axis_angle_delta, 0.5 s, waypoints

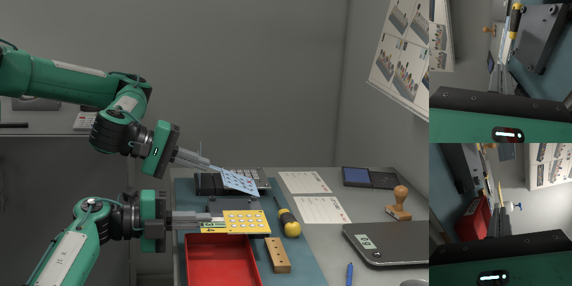R 572 -95 74, 100 0 0, 0 0 100, 0. L 579 67 128, 94 0 -34, -34 1 -94, 0. Base. Camera 485 -1105 559, 10 95 -31, 100 -9 3

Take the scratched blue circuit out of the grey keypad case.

right position: 0.0 0.0 0.0; rotation: -0.05 -1.00 -0.02 0.1
left position: 1.6 2.3 3.3; rotation: 0.00 1.00 0.01 34.1; gripper: 0.3
